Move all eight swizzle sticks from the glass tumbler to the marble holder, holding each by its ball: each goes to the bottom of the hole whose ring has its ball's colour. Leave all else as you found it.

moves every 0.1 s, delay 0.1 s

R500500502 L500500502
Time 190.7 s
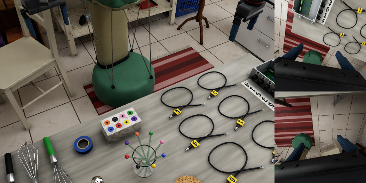C548 R429618429500600500422500437110e330549508 L604636447500600500422500437110e646597566

Re500510490
Re496522487
Re495530484
Re495531484
Re496531484
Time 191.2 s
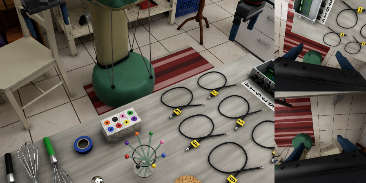C548 R429618429500600500422500437110e327558505 L604636447500600500422500437110e646597566

Re497532483
Re498532483
Re499529484
Re499529485
Re501527485
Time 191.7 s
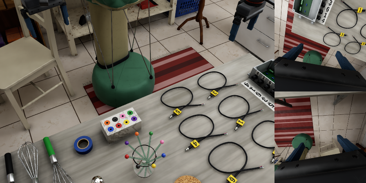C548 R429617429500600500422500438110e324572501 L604635447500600500422500437110e646597566

Re502526485
Re503525485
Re502526486
Re503525486
Re504523486
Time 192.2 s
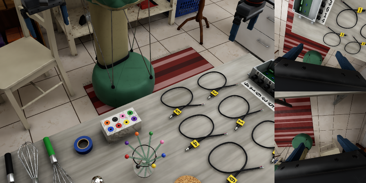C548 R429618429500600500422500437110e323583497 L604636447500600500422500437110e646597566

Re504521487
Re504519488
Re505517488
Re505515489
Re506516488
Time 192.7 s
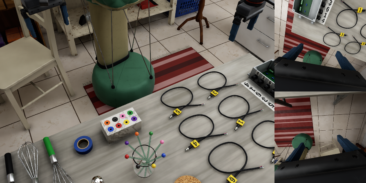C548 R429618429500600500422500437110e324590495 L604636447500600500422500437110e646597566

Re505516489
Re505513490
Re505513490
hold
Re506510490
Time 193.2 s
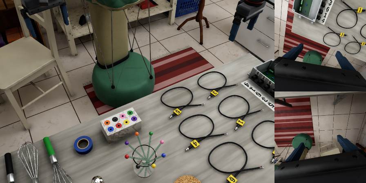C548 R429617429500600500422500437110e324596493 L604635447500600500422500437110e646597566

Re506511490
Re506511490
Re505510491
hold
Re505509491
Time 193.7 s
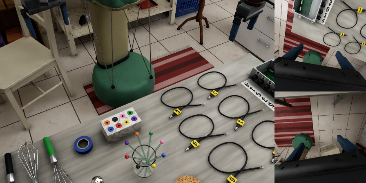C548 R429617429500600500422500437110e325600491 L604636447500600500422500437110e646597566

hold
Re505508491
hold
Re505507491
hold
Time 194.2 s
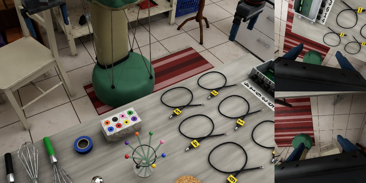C548 R429618429500600500422500437110e325604490 L604636447500600500422500437110e646597566

Re505507491
hold
Re506507492 Le497501494
hold
Re505506494
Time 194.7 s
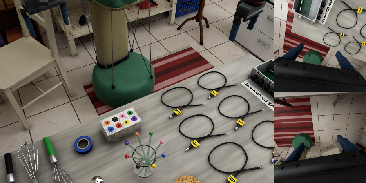C548 R429617429500600500422500437110e326607489 L604635447500600500422500437110e646597566

hold
Re506505492 Le496501493
hold
Re506505494
hold
